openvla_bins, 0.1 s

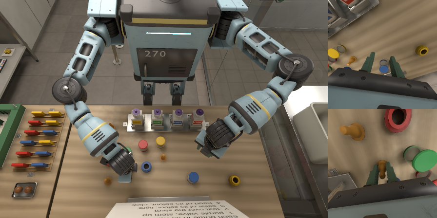R -160 286 795, -5 48 88, -2 -88 48, 22. L 174 180 747, -4 48 88, 78 57 -28, 42. Base. Camera 863, 4 -48 -88

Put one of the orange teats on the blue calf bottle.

135 116 123 128 128 128 39 128 128 128 128 128 128 97 128 128 128
